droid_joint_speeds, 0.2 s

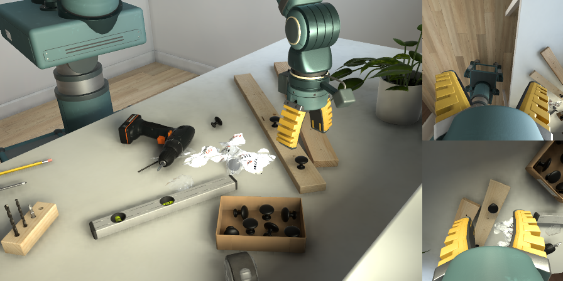R joints 54 55 -48 71 45 52 163, 179 -772 791, 0 0 -100, -100 -4 0, 62. L joints -33 40 -7 96 -16 55 38, 521 -38 1020, 0 0 -100, 0 -100 0, 87. Torso joints 96. Camera -344 -1232 1184, 49 71 -51, 81 -59 -5

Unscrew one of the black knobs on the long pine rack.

[0.05, 0.10, 0.05, -0.04, 0.05, -0.07, -0.01, 0.55, 0.00, 0.00, 0.00, 0.00, 0.00, 0.00, 0.00, 0.00, 0.000]
